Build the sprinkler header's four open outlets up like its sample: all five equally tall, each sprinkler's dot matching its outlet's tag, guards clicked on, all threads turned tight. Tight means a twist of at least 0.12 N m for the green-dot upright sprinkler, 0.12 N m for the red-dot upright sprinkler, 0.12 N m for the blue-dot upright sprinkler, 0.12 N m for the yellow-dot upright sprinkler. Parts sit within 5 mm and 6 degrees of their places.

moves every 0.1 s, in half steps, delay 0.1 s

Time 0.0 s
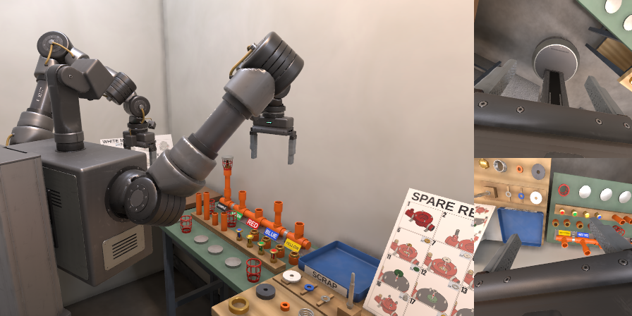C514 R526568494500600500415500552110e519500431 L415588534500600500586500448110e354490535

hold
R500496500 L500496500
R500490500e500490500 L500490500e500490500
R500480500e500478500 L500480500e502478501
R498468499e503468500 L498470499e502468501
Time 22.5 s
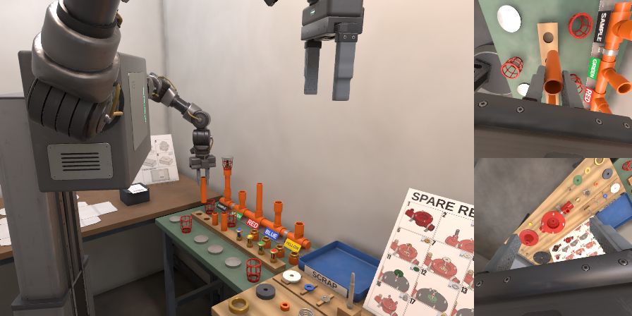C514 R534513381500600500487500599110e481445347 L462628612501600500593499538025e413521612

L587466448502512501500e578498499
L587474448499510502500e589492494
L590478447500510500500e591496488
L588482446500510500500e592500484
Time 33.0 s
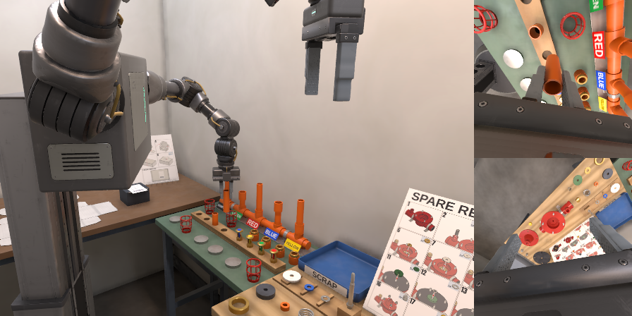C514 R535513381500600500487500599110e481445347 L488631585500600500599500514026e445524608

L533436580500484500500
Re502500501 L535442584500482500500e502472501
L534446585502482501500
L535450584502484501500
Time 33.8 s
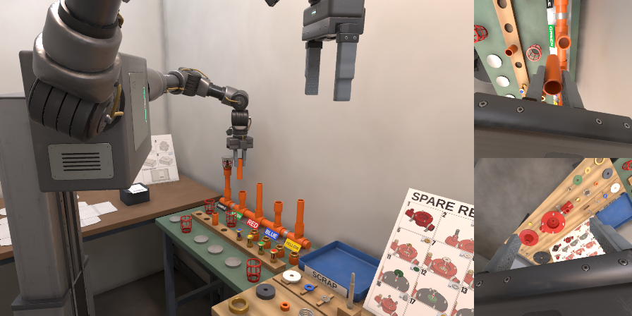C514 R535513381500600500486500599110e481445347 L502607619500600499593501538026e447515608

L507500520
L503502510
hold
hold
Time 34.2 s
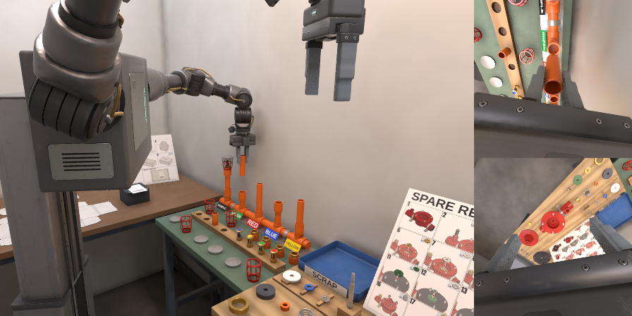C514 R535513381500600500486500599110e481445347 L505606625500600500591500541026e451515606

L498512499
L498524499
L501544498
L501560498
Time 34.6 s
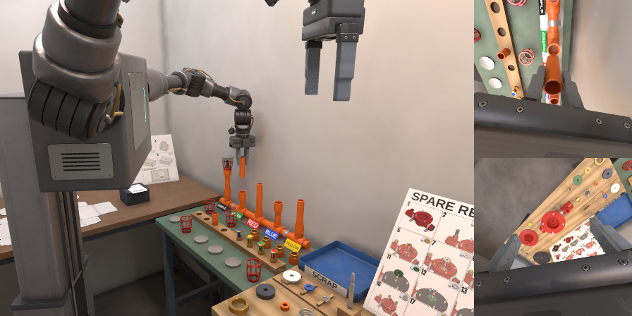C514 R535513381500600500486500599110e481445347 L504609624500600500591500541026e451516606

L500566500
L500560500
L498550499
L498540499
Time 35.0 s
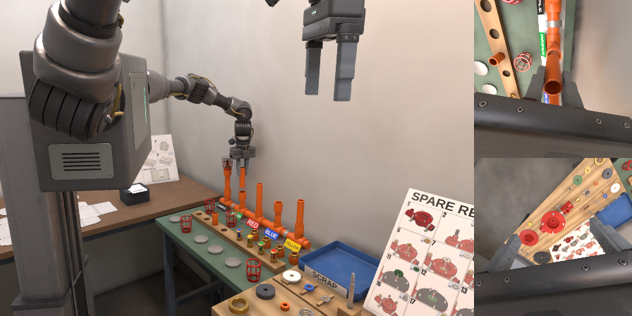C514 R535513381500600500486500599110e481445347 L505622624500600500591500541026e455523605

L500534500
L500532500
L500540500
L499546502
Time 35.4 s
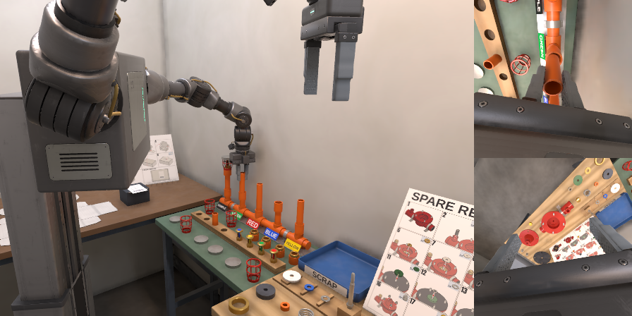C514 R534513380500600500486500599110e481445347 L504627624500600501591499541026e457526603

L499546504
hold
hold
hold
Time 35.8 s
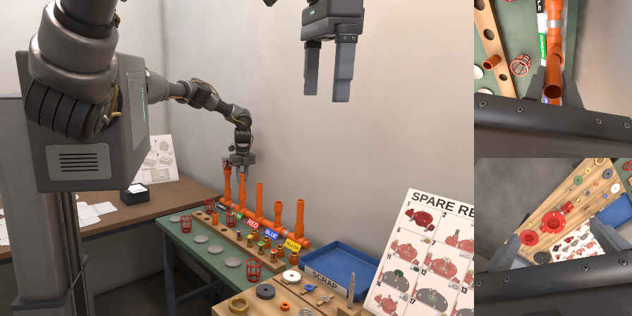C514 R534513380500600500486500599110e481445347 L504629624500600499591501541025e458527603

L499522504
L499508504
L501486506
L502460504
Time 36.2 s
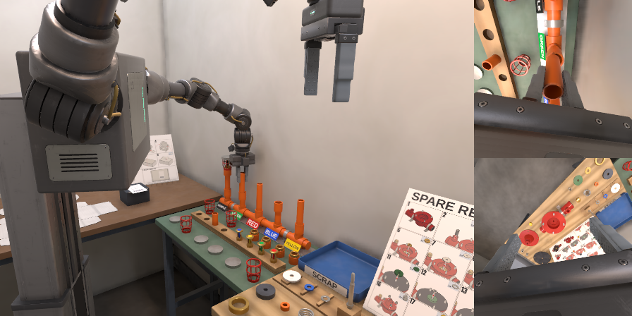C514 R534513380500600500487500599110e481445347 L504629624500600500591500541025e457527603

L498436499
L496430495
L496436495
L498448499
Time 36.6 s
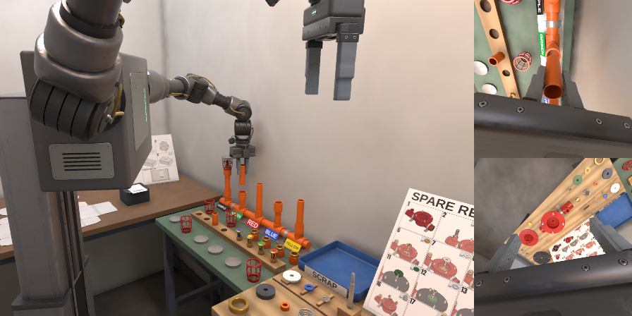C514 R535513381500600500487500599110e481445347 L505618624500600500591500541025e453520606

L502466501
L502480504e500482497
L500490503
hold
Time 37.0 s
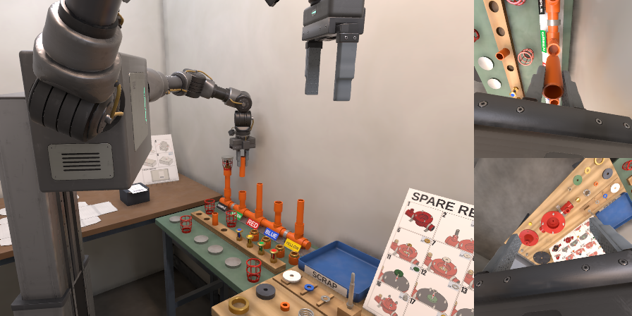C514 R535513381500600500486500599110e481445347 L504610625500600500591500541025e451516606

hold
hold
hold
hold
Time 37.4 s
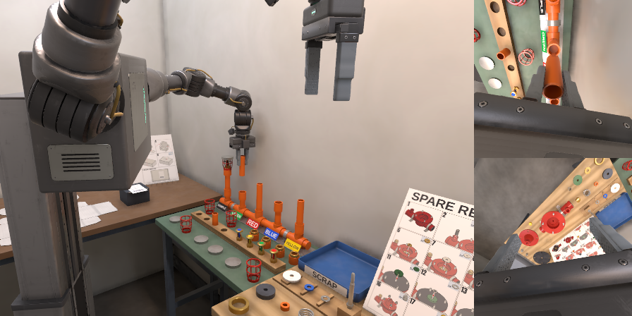C514 R535513381500600500487500599110e481445347 L504609624500600500591500541025e451515606

hold
L501502498
L501500498
hold
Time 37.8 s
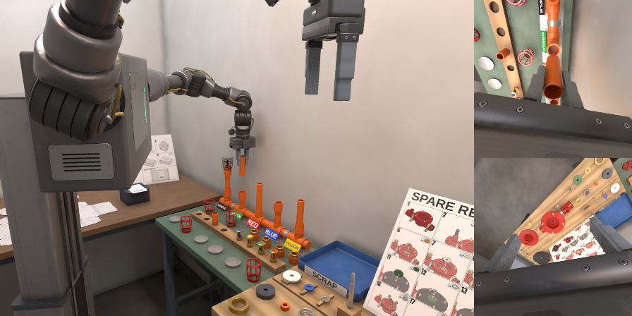C514 R535513381500600500486500599110e481445347 L505609624500600500591500541025e451515606

hold
hold
L500510500
L500524500
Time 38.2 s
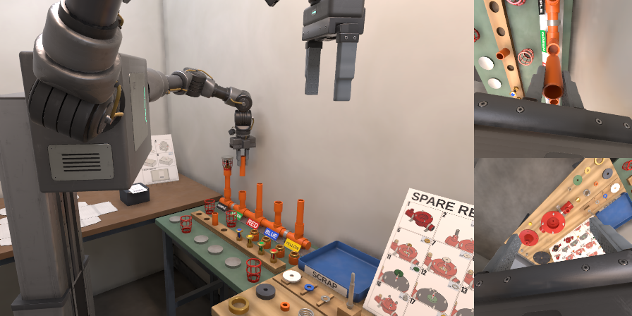C514 R535513381500600500486500599110e481445347 L505609624500600500591500541025e452515606

L498544499
L498560499
L497564500
L499558502
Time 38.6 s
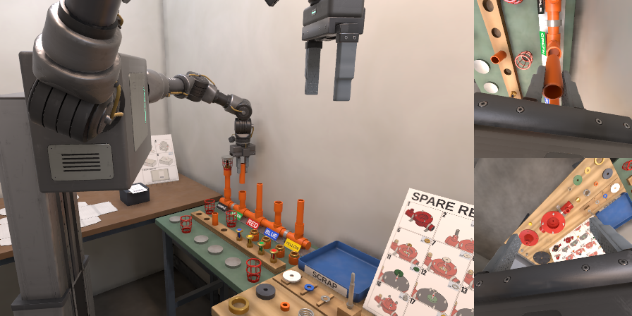C514 R535513381500600500487500599110e481445347 L504620624500600500591500541025e454520605

L500548500
L500542500
L500536497
L498532499
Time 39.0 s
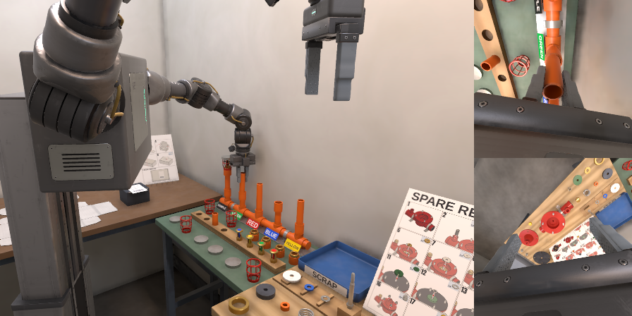C514 R535513381500600500487500599110e481445347 L505630624500600500591500541025e457526603

L497524500
L497516500
hold
L498506499
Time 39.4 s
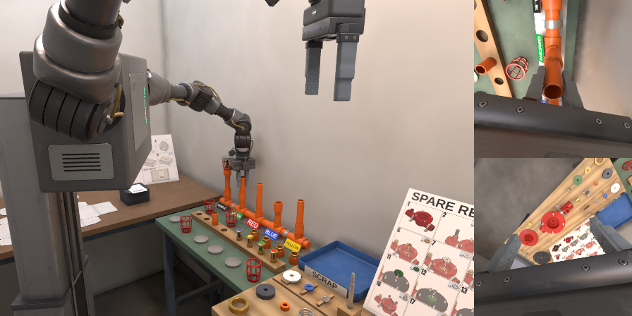C514 R535513381500600500487500599110e481445347 L505634624501600500591500541025e458529602

hold
hold
L497506500499500502515
hold
hold
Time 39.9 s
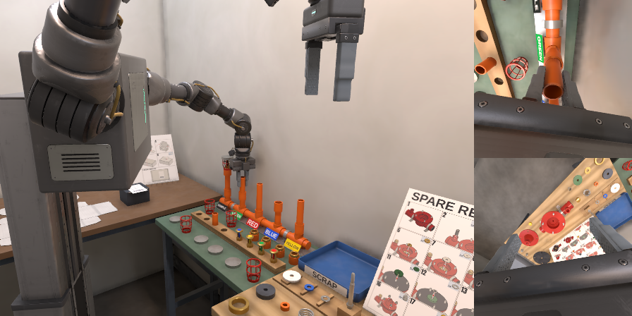C514 R535513381500600500486500599110e481445347 L505634624501600500591499541025e458529602

hold
L500498500
L500488497
L500474497
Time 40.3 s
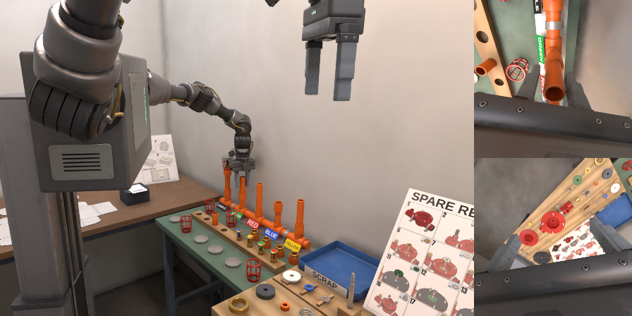C514 R535513381500600500486500599110e481445347 L504635624500600500591500541040e458530602

L500450500
L499432502
L497424498500502500500
L490426490500504500500
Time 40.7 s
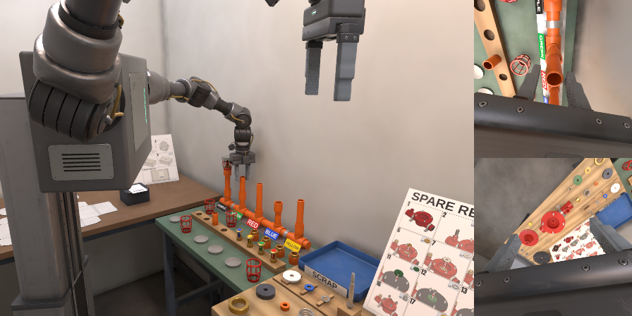C514 R535513381500600500487500599110e481445347 L505625624500600500591500541040e455524604

L482446477500506500500
L469474464499506502500
L456510449499508502500
L449540442500508500500
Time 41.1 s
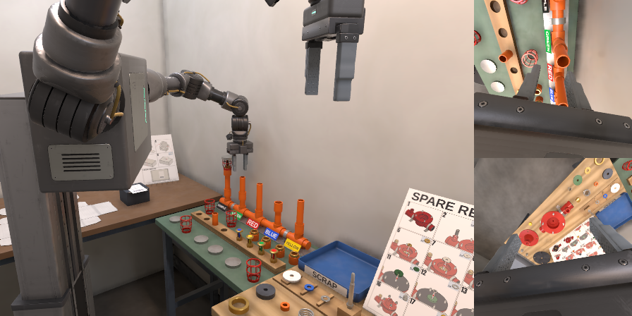C514 R535513381500600500486500599110e481445347 L501614620500600500593500538040e447518608

L447560440500508500500
L448568439500510500503
L450572440497510500500
L452572444497510500500e493524500
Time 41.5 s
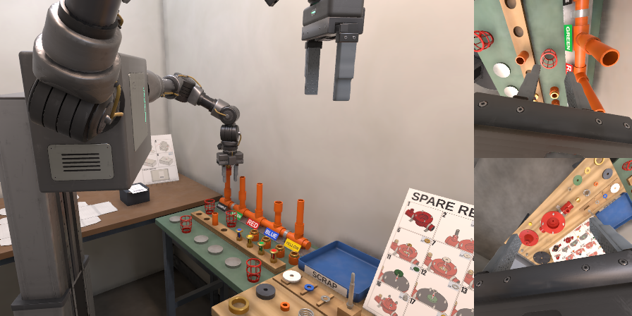C514 R534513381500600500487500599110e481445347 L489626607500600501595500531040e439522610

L452572447500510500500e502524497
L457568450500510500500e505524496
L464560458498508499500e509528494
L474548468498506499500
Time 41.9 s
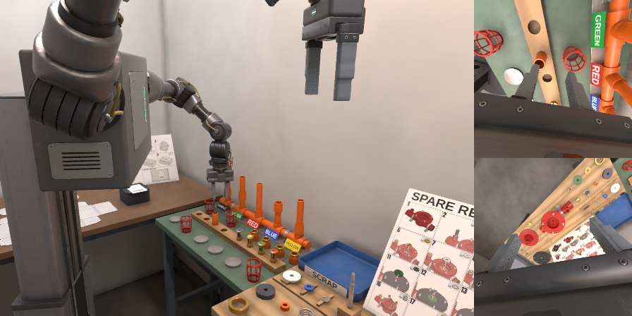C514 R535513381500600500486500599110e481445347 L479641595500600500597500524043e439527609

L484532481
L492522491500502500500
hold
hold
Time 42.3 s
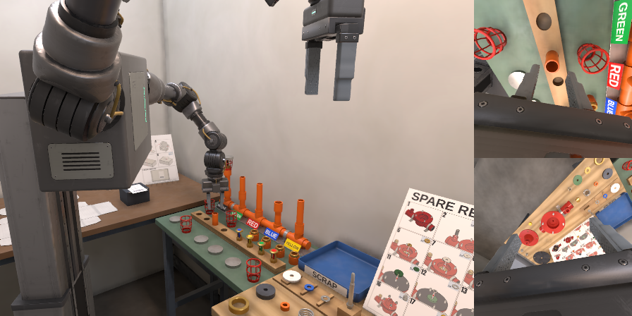C514 R535513381500600500486500599110e481445347 L475649591500600500598500521043e441531608

hold
L500500500
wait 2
L498498499
hold
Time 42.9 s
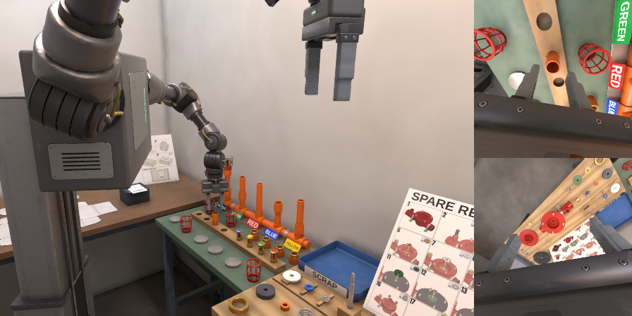C514 R535513381500600500486500599110e481445347 L475649591500600500598500521043e441531608

hold
hold
L500508500
L500518503
L499534502
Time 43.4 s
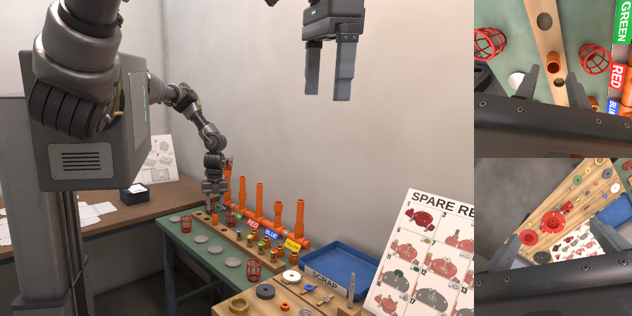C514 R535513381500600500487500599110e481445347 L475650590500600500598500521043e441531608

L499544502
L500546500
L500540500
L500530500
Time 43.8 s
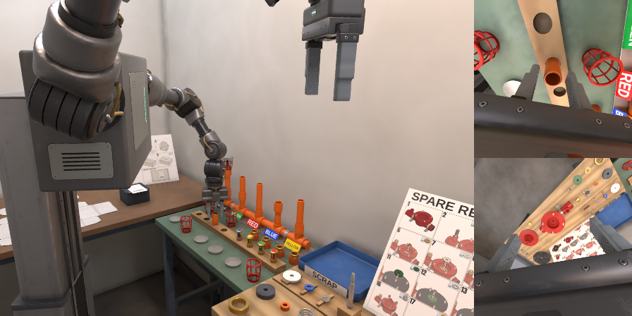C514 R535513381500600500487500599110e481445347 L475660591500600500598500521043e444537606

L500518500
hold
hold
L497500500500500500460
